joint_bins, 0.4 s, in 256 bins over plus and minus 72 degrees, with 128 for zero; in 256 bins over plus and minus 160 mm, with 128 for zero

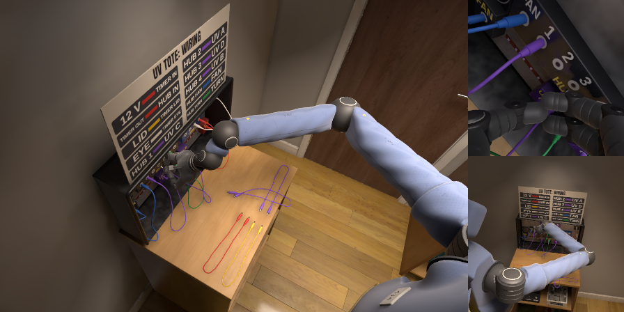R joints 76 30 -82 101 -56 -39 164, 915 36 162, 62 28 -74, 77 -43 48, 0, tips 0 -10 158, 15 4 159, -15 7 160. Torso joints 781. Base. Camera 311 341 1132, 41 -45 -79, -68 -73 7

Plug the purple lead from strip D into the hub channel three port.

128 127 128 126 129 129 127 0 128 128 128 128 128 128 128 128 128 128 128 128 128
